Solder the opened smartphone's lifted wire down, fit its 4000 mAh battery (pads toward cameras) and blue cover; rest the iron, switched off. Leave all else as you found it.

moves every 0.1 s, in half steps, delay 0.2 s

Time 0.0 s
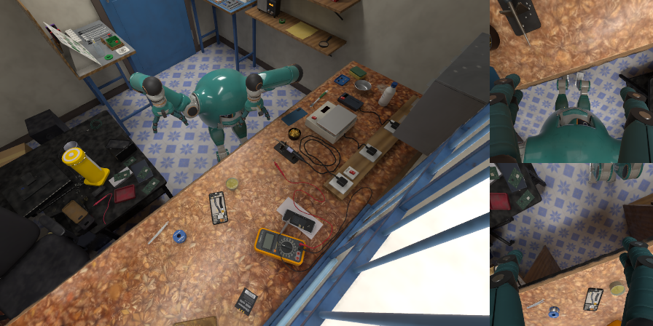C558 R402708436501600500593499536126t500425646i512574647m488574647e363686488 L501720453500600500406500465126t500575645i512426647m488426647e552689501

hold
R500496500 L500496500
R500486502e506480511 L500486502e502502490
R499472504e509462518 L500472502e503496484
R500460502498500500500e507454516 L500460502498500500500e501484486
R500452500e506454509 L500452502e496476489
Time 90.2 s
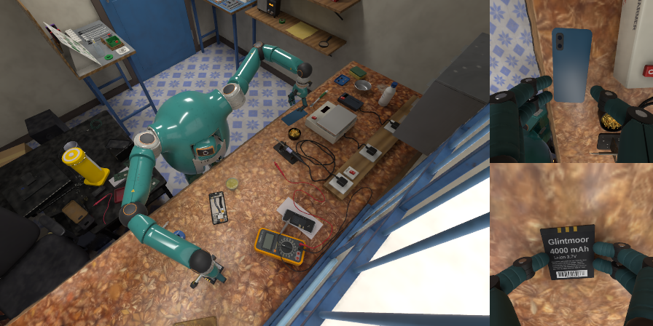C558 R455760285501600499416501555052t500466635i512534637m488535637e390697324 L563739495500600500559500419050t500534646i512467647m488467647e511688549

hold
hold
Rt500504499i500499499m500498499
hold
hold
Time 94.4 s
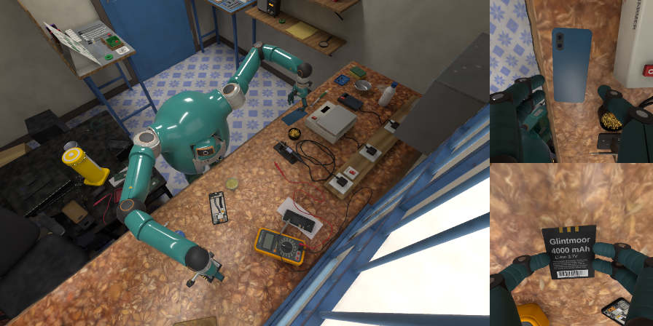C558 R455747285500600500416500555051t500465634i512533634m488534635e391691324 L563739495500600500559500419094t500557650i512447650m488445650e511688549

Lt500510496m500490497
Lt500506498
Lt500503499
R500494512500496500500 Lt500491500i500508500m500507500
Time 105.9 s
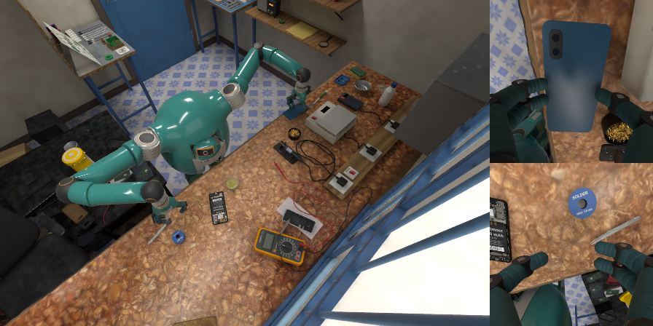C558 R415732335500600500410500456057t500462636i512536636m488536637e340679340 L563745496500600500560500420058t500538638i512464638m488464638e510689549

hold
L486496479500508500500
L468490457500518500500
L453486438500524500500e520500490
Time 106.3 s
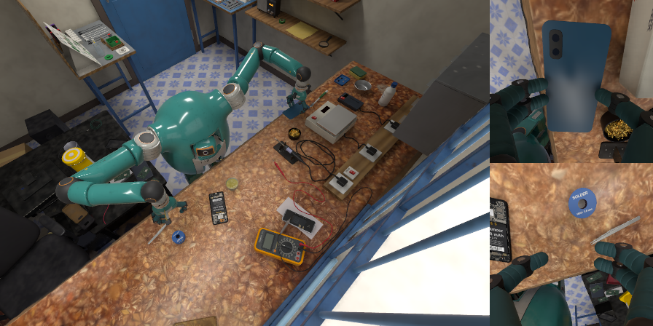C558 R415732335500600500410500456057t500462636i512536636m488536637e340679340 L562745494500600500558500418058t500538638i512464638m488464638e511689549

L443486426500530500500e530500483
L441486419500534500500e540494475
L439486417500534502500e547488467
L439488417500532502500e553484460
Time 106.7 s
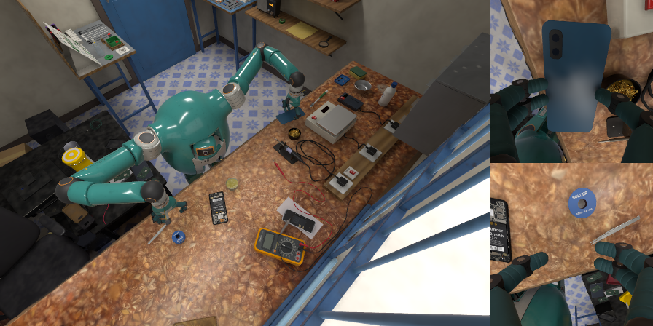C558 R415732335500600500410500456057t500462636i512536636m488536637e340679340 L550742478501600500538500408058t500538638i512464638m488464638e517688545

L437492418500534502500e557478450
L437494418500534502500e561476441
L439496417500534502500
L440498415498534502500
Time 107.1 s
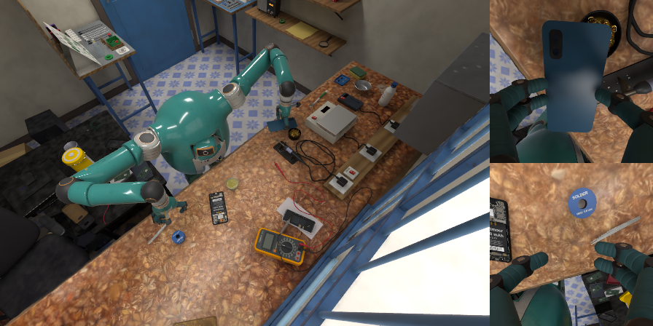C558 R415732335500600500410500456057t500462636i512536636m488536637e340679340 L536739460500600501513501401058t500538638i512464638m488464638e530683534

L437500416498534500500
L437500418500534500500
L439500417500534502500e545464387
L439500417498534502500e532464380
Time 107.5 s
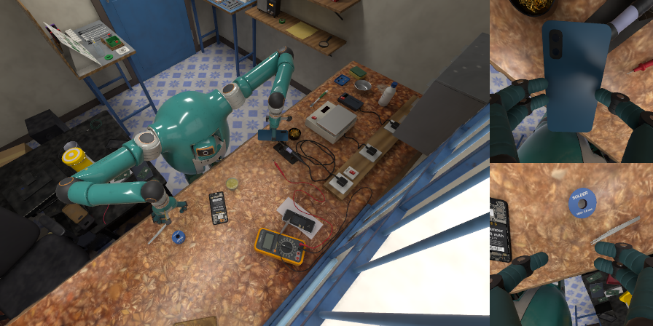C558 R415732335500600500410500456057t500462636i512536636m488536637e340679340 L522739441501600501487501401058t500538638i512464638m488464638e544676512

L437502416498532502500e523470376
L437504416500532502500e512476370
R500502500500498500500 L439506417500534502500t500493498e501482372
L439502417498534502500
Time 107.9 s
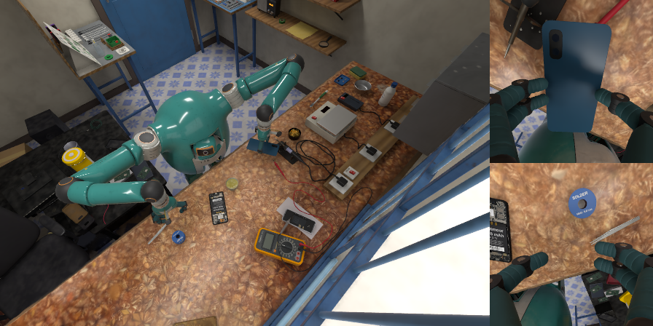C558 R415732335499600500410500456057t500462636i512536636m488536637e340679340 L508740422500600501462501407058t500538638i512464638m488464638e549669484

L437504416498534500500
L437506416498534500500
L439508417498534502500e466500393
L439506417500534502500
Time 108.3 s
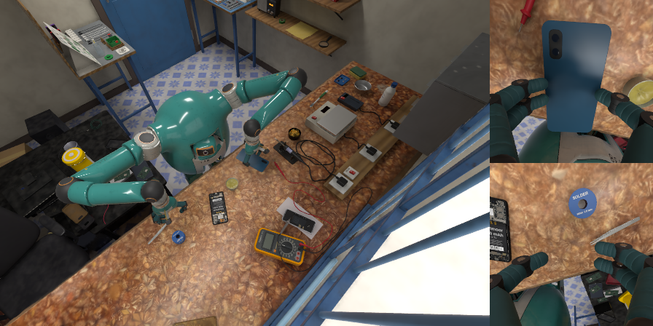C558 R415732335500600500410500456057t500462636i512536636m488536637e340679340 L494741404500600501439501421058t500538638i512464639m488463639e546667456

L439506418500534500500
L437508418498534500500
L439512417498534502500
L439518418498532502500e442520421
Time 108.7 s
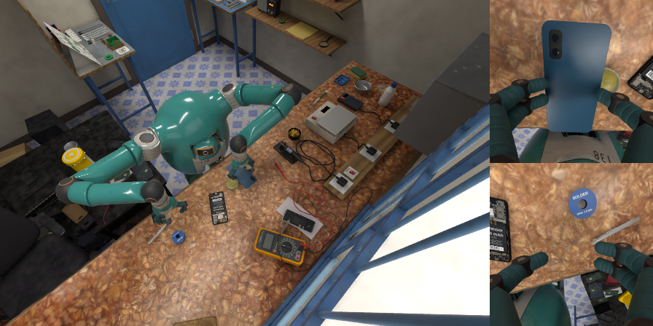C558 R415732335500600500410500456057t500462636i512536636m488536637e340679340 L481742385500600501420501439058t500538638i512464639m488463639e535669434

L440524421498532502500e439522427
L444528424498532502500
L449534429498528502500
L457530438498524500500
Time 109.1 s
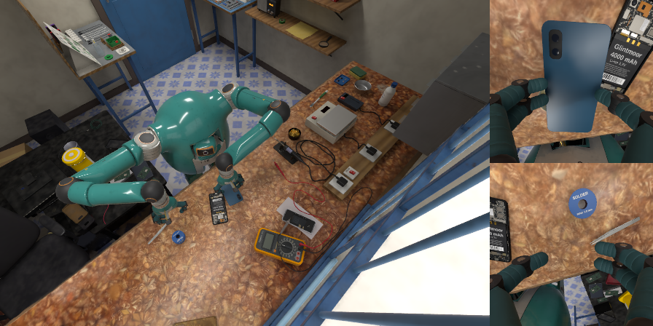C558 R415732335500600500410500456057t500462636i512536636m488536637e340679340 L467748367499600501408500461058t500538638i512464639m488463639e522675417

L463526450498520500500
L473520464498514502500
L482514476498510502500
L493506486500506500500
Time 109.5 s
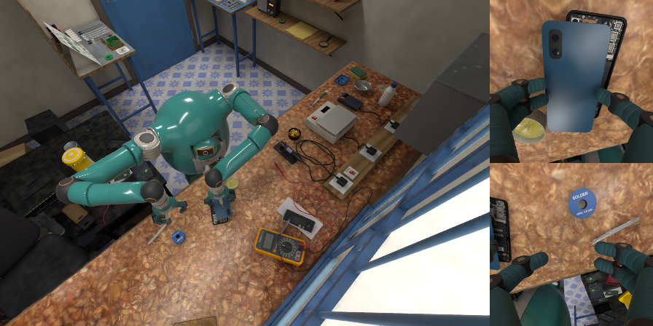C558 R415732335500600500410500456057t500462636i512536636m488536637e340679340 L459753356499600501403499476058t500538638i512464639m488463639e512682408

L497502495500502500500
hold
hold
hold
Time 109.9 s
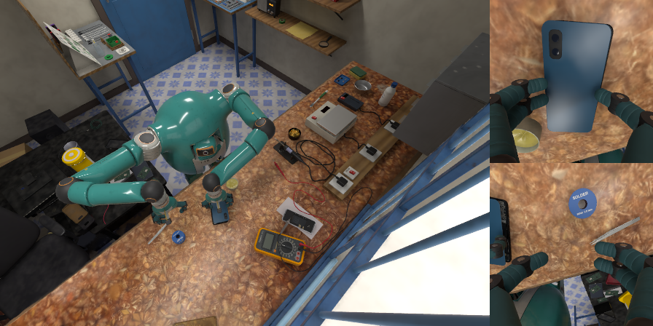C558 R415732335500600500410500456057t500462636i512536636m488536637e340679340 L457754354499600500402499479058t500538638i512464639m488463639e510683406

L496504497
L491510494500502500500
L493510496
L498508500
L502508500
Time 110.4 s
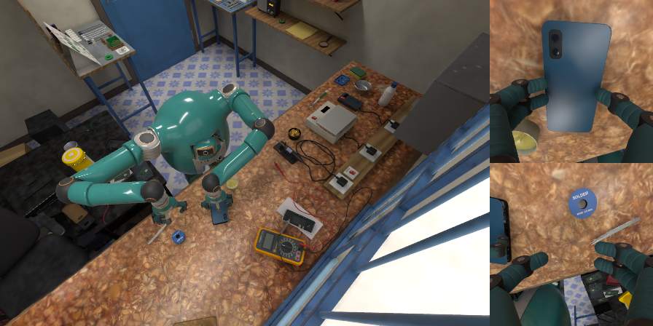C558 R415732335500600500410500456057t500462636i512536636m488536637e340679340 L456756353499600500402499479058t500538638i512464639m488463639e509684406

L500508500
L500510500
L500512500
L502514500
